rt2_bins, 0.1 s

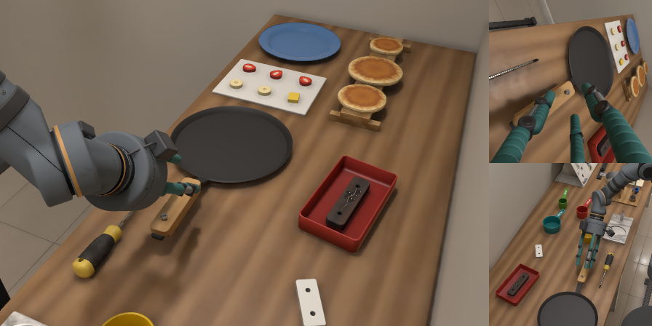R 419 201 98, -2 72 -69, -36 64 68, 51. Camera 758 -301 647, -30 70 -65, 91 40 1

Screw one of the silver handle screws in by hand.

0 128 128 128 128 127 128 153
